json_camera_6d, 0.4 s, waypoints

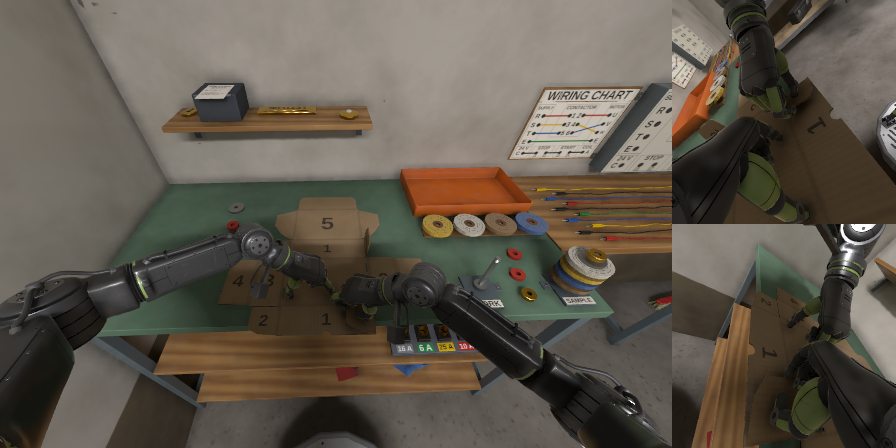R 36 215 621, -12 69 72, -90 -38 20, 10, tips 17 30 105, 18 67 108, 6 44 75, -10 40 66, -21 39 60. L -60 177 653, 1 71 70, -100 6 -5, 65, tips 15 8 123, 16 -100 125, 6 -44 74, -10 -40 66, -21 -39 60. Base. Camera 594, 0 -72 -69
{"right": {"position": [0.036, 0.215, 0.621], "rotation": [-0.409, 0.623, -0.667, -0.904, -0.377, 0.203], "gripper": 0.010, "thumb": [0.017, 0.030, 0.105], "index": [0.018, 0.067, 0.108], "middle": [0.006, 0.044, 0.075], "ring": [-0.010, 0.040, 0.066], "little": [-0.021, 0.039, 0.060]}, "left": {"position": [-0.060, 0.177, 0.653], "rotation": [0.076, 0.701, -0.709, -0.997, 0.058, -0.050], "gripper": 0.065, "thumb": [0.015, 0.008, 0.123], "index": [0.016, -0.100, 0.125], "middle": [0.006, -0.044, 0.074], "ring": [-0.010, -0.040, 0.066], "little": [-0.021, -0.039, 0.060]}, "base": [0.000, 0.000, 0.000]}

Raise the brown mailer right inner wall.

{"right": {"position": [0.077, 0.152, 0.580], "rotation": [-0.418, 0.622, -0.662, -0.899, -0.385, 0.207], "gripper": 0.011, "thumb": [0.017, 0.028, 0.107], "index": [0.018, 0.064, 0.108], "middle": [0.006, 0.044, 0.075], "ring": [-0.010, 0.041, 0.066], "little": [-0.021, 0.040, 0.059]}, "left": {"position": [-0.063, 0.189, 0.660], "rotation": [0.073, 0.695, -0.715, -0.997, 0.030, -0.074], "gripper": 0.062, "thumb": [0.017, 0.008, 0.123], "index": [0.017, -0.095, 0.127], "middle": [0.006, -0.044, 0.075], "ring": [-0.010, -0.040, 0.066], "little": [-0.021, -0.039, 0.060]}, "base": [0.000, 0.000, 0.000]}
